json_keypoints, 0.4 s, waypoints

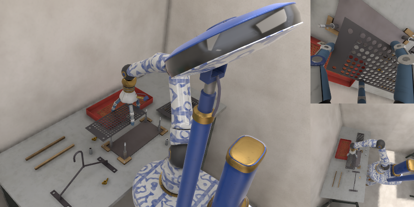R 506 -155 134, 0 2 -100, 1 100 2, 142, tips 0 -77 146, 71 39 146, -70 38 147. Base. Camera -316 699 1130, 48 -63 -61, -76 -64 7
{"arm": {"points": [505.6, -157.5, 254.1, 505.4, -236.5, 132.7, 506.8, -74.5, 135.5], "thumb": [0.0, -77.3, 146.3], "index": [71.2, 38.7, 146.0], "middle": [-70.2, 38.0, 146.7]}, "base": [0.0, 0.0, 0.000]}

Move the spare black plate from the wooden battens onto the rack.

{"arm": {"points": [440.5, -224.5, 241.3, 439.6, -296.0, 120.0, 441.1, -148.5, 122.7], "thumb": [0.0, -70.6, 148.2], "index": [10.2, 25.7, 147.0], "middle": [-10.2, 26.0, 147.7]}, "base": [0.0, -0.2, 0.000]}
